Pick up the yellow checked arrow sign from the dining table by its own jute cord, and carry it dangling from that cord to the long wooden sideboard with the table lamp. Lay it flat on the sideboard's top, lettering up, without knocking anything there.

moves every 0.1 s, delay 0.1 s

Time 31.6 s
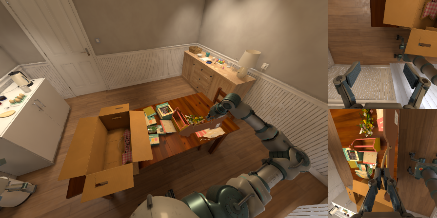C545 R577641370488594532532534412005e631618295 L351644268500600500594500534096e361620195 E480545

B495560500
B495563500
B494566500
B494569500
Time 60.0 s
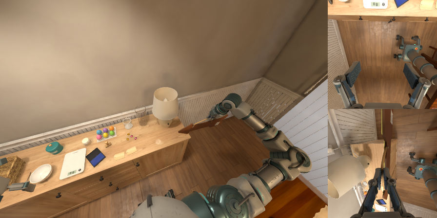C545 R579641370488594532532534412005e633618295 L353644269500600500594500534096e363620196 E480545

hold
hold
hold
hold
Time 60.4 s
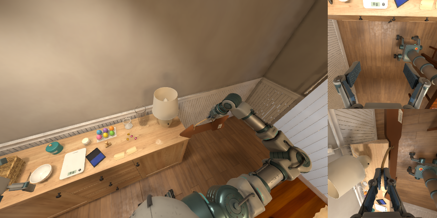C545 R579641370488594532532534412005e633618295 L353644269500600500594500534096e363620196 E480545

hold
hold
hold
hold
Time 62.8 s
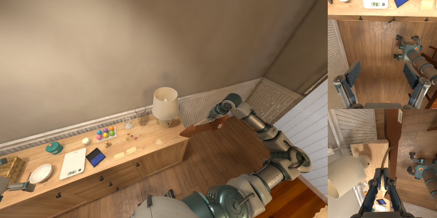C545 R579641370488594532532534412005e633618295 L353644269500600500594500534096e363620196 E480545

hold
hold
hold
hold
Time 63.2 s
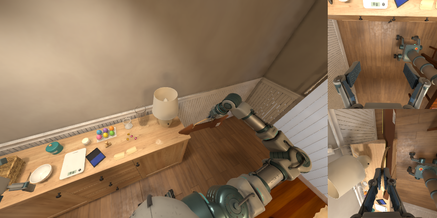C545 R579641370488594532532534412005e633618295 L353644269500600500594500534096e363620196 E480545

hold
hold
hold
hold
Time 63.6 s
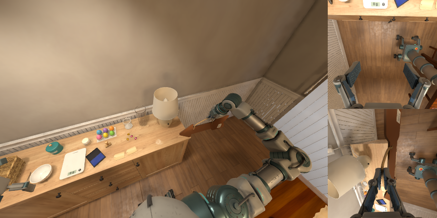C545 R579641370488594532532534412005e633618295 L353644269500600500594500534096e363620196 E480545

hold
hold
hold
hold
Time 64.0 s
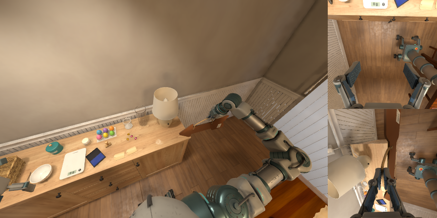C545 R579641370488594532532534412005e633618295 L353644269500600500594500534096e363620196 E480545

hold
R495503498502500501500
R488510498503500501500
R481516498504500501500
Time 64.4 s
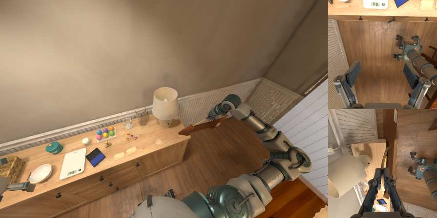C545 R576643370488593534531537412005e633618295 L353644269500600500594500534096e363620196 E480545

R475521498506500502500
R469529498508500503500
R463534498509500504500
R460536498510500504500
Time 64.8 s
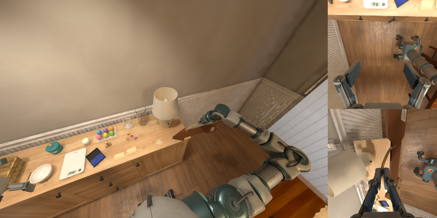C545 R563656370485589544530546417005e633619296 L353644269500600500594500534096e363620196 E480545

R460537499510500504500
R460537499510500504500
R460536498510500504500
R460536499511500504500
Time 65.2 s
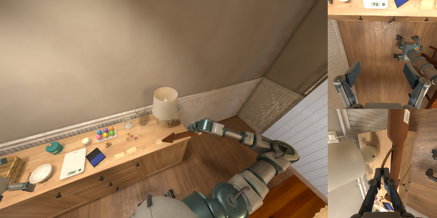C545 R546673370481580556527559424005e628622305 L353644269500600500594500534096e363620196 E480545

R460536501511500504500
R459534504510500504500e472518535
R459532508509500503500
R460528513508500503500
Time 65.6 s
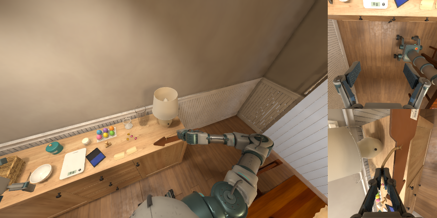C545 R528689372477571567523571433005e617630319 L353644269500600500594500534096e363620196 E480545

R461525517507500503500
R463520522505500502500
R465516527504500501500
R466511532e461511522
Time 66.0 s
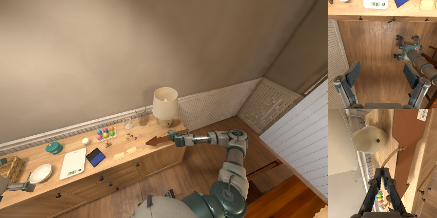C545 R512699381475565572521576439005e601640330 L353644269500600500594500534096e363620196 E480545

R468508534e460505521
R470506535e463505517
R473505534e464506514
R478506529
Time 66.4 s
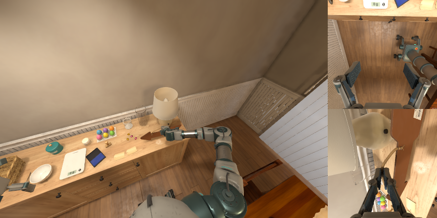C545 R498704396475565572522576439005e586643338 L353644269500600500594500534096e364620196 E480545

R484507523
R490510513
R495510505
R501510495
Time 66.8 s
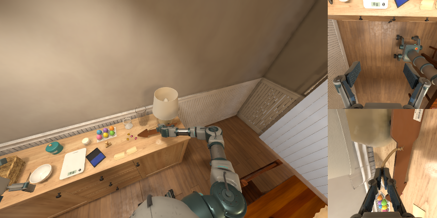C545 R492709402475564572521577439005e578646339 L353644269500600500594500534096e364620196 E480545

R505511487
R509511482499500500500
R510512478498500499500
R510515477496501498500
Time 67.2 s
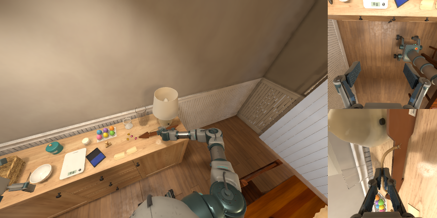C545 R495714395475565571522576439005e581649337 L353644269500600500594500534096e364620196 E480545

R509518478494501498500
R508520479492500498500e500502499
R507521482491500497500
R506522485490500497500
